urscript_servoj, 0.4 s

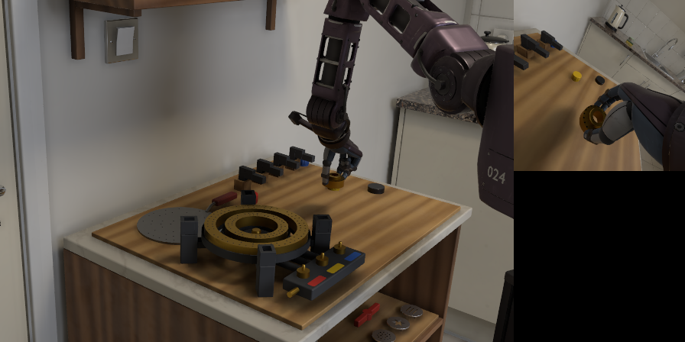R joints -2 121 -80 120 -110 44 8, 33 -543 102, 4 -14 -99, -95 -32 1, 41, tips 13 12 105, 20 65 106, 5 66 105, -8 33 49, -18 33 44. Torso joints 760. Base. Camera 846 595 613, -45 -82 -34, -88 46 5
servoj([-0.0359, 2.1126, -1.3901, 2.0923, -1.9170, 0.7684, 0.1332])
rq_move(125)
set_thumb([0.013, 0.012, 0.105])
set_index([0.020, 0.065, 0.106])
set_middle([0.005, 0.066, 0.105])
set_ring([-0.008, 0.033, 0.049])
set_little([-0.018, 0.033, 0.044])
set_torso([0.760])
set_base([0.000, 0.000, 0.0000])

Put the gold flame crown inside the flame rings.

servoj([-0.0538, 2.0995, -0.9862, 2.2425, -1.8530, 1.1098, 0.1564])
rq_move(171)
set_thumb([0.014, 0.031, 0.101])
set_index([0.019, 0.056, 0.104])
set_middle([0.005, 0.056, 0.103])
set_ring([-0.009, 0.034, 0.048])
set_little([-0.018, 0.034, 0.044])
set_base([0.000, 0.000, -0.0001])
